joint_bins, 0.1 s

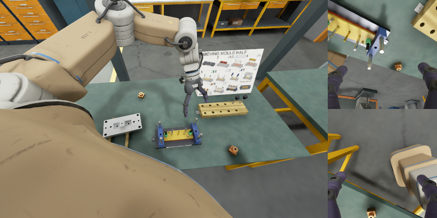R joints 111 71 -119 123 -79 1 -20, 289 -420 171, 0 0 -100, -94 34 0, 123, tips 0 -70 146, 0 69 147. L joints 98 22 -106 82 -58 28 -41, 419 92 204, -14 -42 -90, 95 -31 0, 123, tips 0 70 146, 0 -69 147. Torso joints 614. Base. Head 35 55. Camera 76 39 632, 47 33 -82, 58 -82 0

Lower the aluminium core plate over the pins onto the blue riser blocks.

128 128 128 128 128 128 128 248 128 128 128 128 128 128 127 143 131 152 126 112 145 244 128 128 128 128 128 128 128 128 128 128 128 128
